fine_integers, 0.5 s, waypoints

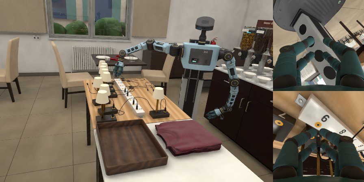R 67 -782 893, 36 -13 -92, 39 92 2, 3, tips 19 -10 131, 19 10 131, -19 12 132, -19 -11 132. L -27 223 508, -10 -77 -63, 66 -53 53, 17, tips 19 17 131, 19 -17 131, -19 -16 131, -19 17 131. Base. Camera 1959 -325 1465, -93 -12 -36, -15 99 7
6730,-78185,89314,5484,26941,-759,340,1864,-1003,13080,1857,956,13081,-1857,1183,13165,-1857,-1142,13167,-2668,22291,50785,21747,7720,-4933,1722,1856,1682,13122,1857,-1661,13112,-1857,-1645,13104,-1857,1673,13107,0,0,0

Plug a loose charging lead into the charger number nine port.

6733,-78180,89333,5497,26927,-764,346,1864,-968,13064,1857,913,13064,-1857,-885,12165,-1857,804,12219,-2653,22292,50783,21745,7722,-4939,1763,1856,1638,13068,1857,-1719,13058,-1857,-1676,13113,-1857,1653,13109,8,1,-2
